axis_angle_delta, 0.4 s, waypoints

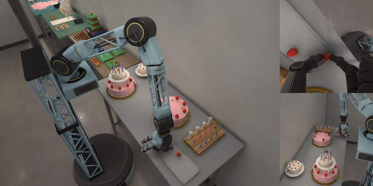R 348 -532 39, -4 3 -100, -77 64 5, 20, tips 0 -23 176, 30 115 165, 0 21 178, -30 118 162. Camera 21 -992 1075, 32 65 -69, 86 -50 -8

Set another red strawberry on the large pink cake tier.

position: 2.0 5.3 4.5; gripper: 0.5; thumb: 0.0 0.3 -0.1; index: 0.0 0.2 -0.2; middle: 0.0 -0.6 -0.2; ring: 0.0 -0.7 0.5
